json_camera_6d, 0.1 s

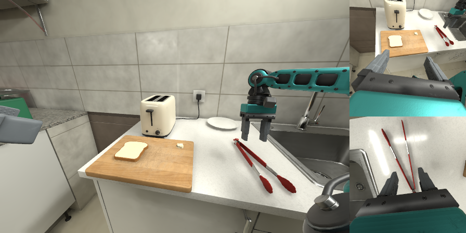R 295 77 435, -2 99 15, -99 -3 11, 54. L -221 8 158, 40 27 88, 88 17 -45, 94. Camera 327, 0 -94 -35
{"right": {"position": [0.295, 0.077, 0.435], "rotation": [-0.114, 0.150, -0.982, -0.993, -0.033, 0.110], "gripper": 0.054}, "left": {"position": [-0.221, 0.008, 0.158], "rotation": [0.269, -0.948, 0.171, 0.876, 0.167, -0.452], "gripper": 0.094}}

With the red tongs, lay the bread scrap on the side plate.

{"right": {"position": [0.299, 0.093, 0.452], "rotation": [-0.001, 0.194, -0.981, -1.000, -0.005, 0.000], "gripper": 0.054}, "left": {"position": [-0.221, 0.007, 0.158], "rotation": [0.269, -0.948, 0.171, 0.876, 0.167, -0.452], "gripper": 0.094}}
